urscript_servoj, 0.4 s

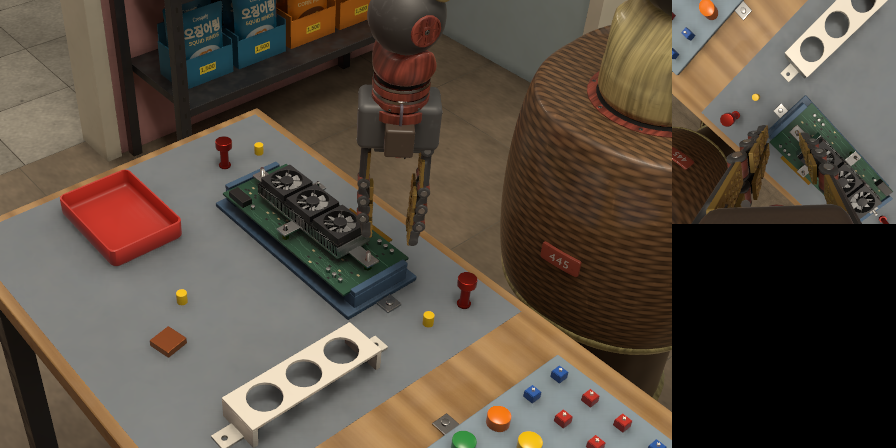R joints 18 -1 41 112 1 28 -62, 419 -124 119, 1 0 -100, 68 -73 0, 42. Torso joints 265. Camera 1139 458 885, -56 -52 -64, -70 71 3
servoj([0.3161, -0.0159, 0.7194, 1.9473, 0.0143, 0.4836, -1.0831])
rq_move(173)
set_torso([0.265])

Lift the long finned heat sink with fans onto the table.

servoj([0.5272, 0.0676, 0.6947, 1.8499, -0.0041, 0.5256, -1.7780])
rq_move(136)
